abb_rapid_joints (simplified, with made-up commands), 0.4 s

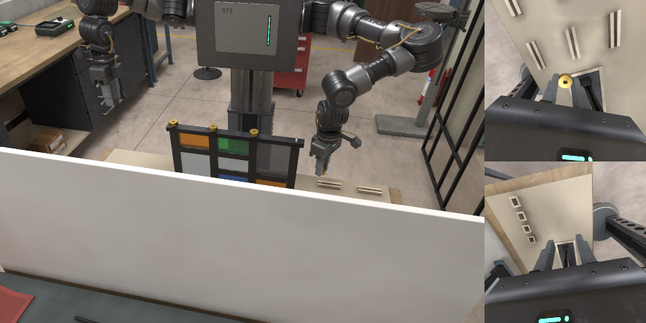R joints 129 57 -123 127 -79 17 67, 410 -380 1184, 0 0 -100, -100 0 0, 41. L joints 97 42 -120 120 -65 -8 41, 433 292 1004, 1 0 -100, 84 -55 0, 25. Torso joints 884. Base. Camera 1343 162 1722, -78 -11 -62, -15 99 1
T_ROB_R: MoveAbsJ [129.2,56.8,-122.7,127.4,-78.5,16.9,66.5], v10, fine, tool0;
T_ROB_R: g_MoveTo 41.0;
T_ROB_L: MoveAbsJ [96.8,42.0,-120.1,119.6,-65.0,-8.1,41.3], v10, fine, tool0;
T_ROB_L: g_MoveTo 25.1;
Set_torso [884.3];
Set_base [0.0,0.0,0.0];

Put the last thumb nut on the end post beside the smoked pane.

T_ROB_R: MoveAbsJ [129.1,56.8,-122.8,127.4,-78.5,16.8,66.5], v10, fine, tool0;
T_ROB_L: MoveAbsJ [111.0,42.0,-115.7,125.2,-72.1,6.2,47.5], v300, fine, tool0;
T_ROB_L: g_MoveTo 0.1;
Set_torso [885.1];
